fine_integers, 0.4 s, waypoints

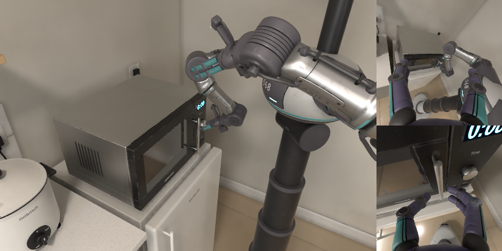R 194 -301 1066, 44 -64 -62, -82 -57 0, 25, tips 0 -18 96, 8 18 96, -8 18 96. L 315 106 1493, 9 -92 -37, -88 -25 42, 83, tips 0 50 96, 8 -49 97, -8 -49 97. Camera 495 598 1671, -21 -82 -54, -97 24 1
19419,-30077,106593,22269,-11694,10751,2502,0,-1827,9558,760,1805,9639,-760,1805,9639,31480,10606,149310,17800,-9895,7778,8320,0,5004,9598,760,-4936,9670,-760,-4936,9670

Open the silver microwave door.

22168,-34314,102931,22419,-11789,10562,2277,0,-1840,9585,760,1725,9656,-760,1726,9656,31467,10584,149315,17801,-9897,7780,8320,0,5004,9598,760,-4936,9670,-760,-4936,9670
